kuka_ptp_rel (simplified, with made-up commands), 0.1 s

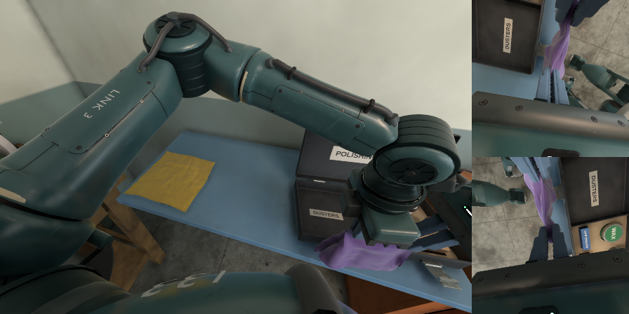R joints 112 71 -103 131 105 -80 -42, 342 -227 209, 3 21 -98, 98 17 7, 9. L joints 111 -3 -99 100 101 -67 21, 332 -141 205, 11 -19 -98, -98 -17 -7, 3. Torso joints 429. Base. Head 20 41. Camera 108 29 525, 71 26 -66, 35 -94 0

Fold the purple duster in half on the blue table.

R: PTP_REL {A1 -0.70, A2 0.88, A3 0.15, A4 -0.45, A5 1.19, A6 1.05, A7 -1.35}
R: GRIP(4.7)
L: PTP_REL {A1 0.36, A2 -1.11, A3 0.37, A4 -1.82, A5 1.94, A6 -2.19, A7 -0.79}
L: GRIP(0.0)
